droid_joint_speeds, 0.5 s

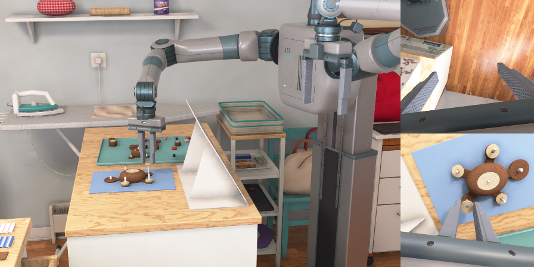R joints 85 42 -102 99 -97 75 15, 608 -246 63, 0 0 -100, 69 -73 0, 27. L joints -5 113 23 120 -62 93 -144, 407 456 398, 0 0 -100, 0 100 0, 128. Torso joints 796. Base. Camera 1360 1517 736, -46 -84 -29, -87 48 -1

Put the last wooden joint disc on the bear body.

[-0.06, -0.02, -0.01, -0.04, -0.05, -0.05, 0.00, 1.00, 0.00, 0.00, 0.00, 0.00, 0.00, 0.00, 0.00, 0.00, 0.000, 0.000, 0.000, 0.000]
